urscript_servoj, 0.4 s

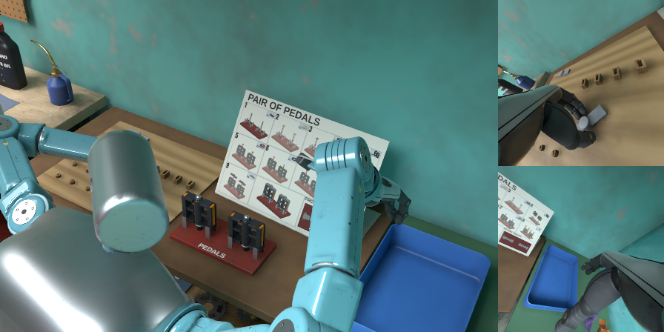R joints 26 134 26 106 120 -80 44, 422 -340 361, 0 0 -100, 97 -26 0, 96, tips 15 -12 123, 21 106 124, 4 106 125. L joints 132 77 -124 134 54 -90 106, 458 386 24, 0 0 -100, -67 -74 0, 35, tips 15 -22 124, 24 -72 126, 6 -71 125. Torso joints 188. Base. Camera -293 -671 1067, 61 52 -60, 66 -75 1
servoj([0.4541, 2.3447, 0.4498, 1.8536, 2.0928, -1.3920, 0.7731]) # right
rq_move(0) # right
set_thumb([0.015, -0.012, 0.123]) # right
set_index([0.021, 0.106, 0.124]) # right
set_middle([0.004, 0.106, 0.125]) # right
servoj([2.2997, 1.3358, -2.1653, 2.3310, 0.9415, -1.5752, 1.8492]) # left
rq_move(161) # left
set_thumb([0.015, -0.022, 0.124]) # left
set_index([0.024, -0.072, 0.126]) # left
set_middle([0.006, -0.071, 0.125]) # left
set_torso([0.188])
set_base([0.000, 0.000, 0.0000])

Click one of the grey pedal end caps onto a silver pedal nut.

servoj([2.2981, 1.3355, -2.1667, 2.3304, 0.9413, -1.5736, 1.8497]) # left
rq_move(202) # left
set_thumb([0.015, -0.028, 0.124]) # left
set_index([0.024, -0.063, 0.126]) # left
set_middle([0.006, -0.063, 0.125]) # left
